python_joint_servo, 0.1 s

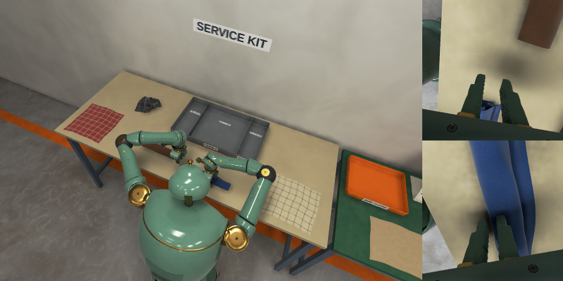R joints 132 12 -105 110 -97 88 -22, 434 2 29, 0 -1 -100, 100 -3 0, 13. L joints 121 51 -83 123 148 -124 24, 455 207 89, 1 1 -100, 100 -4 1, 22. Torso joints 156. Base. Camera -241 -193 1287, 59 18 -78, 37 -93 7
right.servo_j([2.298, 0.203, -1.828, 1.921, -1.688, 1.538, -0.377])
right.gripper.move(0.013)
left.servo_j([2.108, 0.896, -1.456, 2.138, 2.588, -2.164, 0.419])
left.gripper.move(0.022)
torso.move(0.156)
base.move(0.000, 0.000, 0.000)

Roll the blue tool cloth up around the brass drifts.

right.servo_j([2.292, 0.202, -1.839, 1.890, -1.687, 1.539, -0.409])
left.servo_j([2.108, 0.895, -1.456, 2.136, 2.588, -2.165, 0.418])
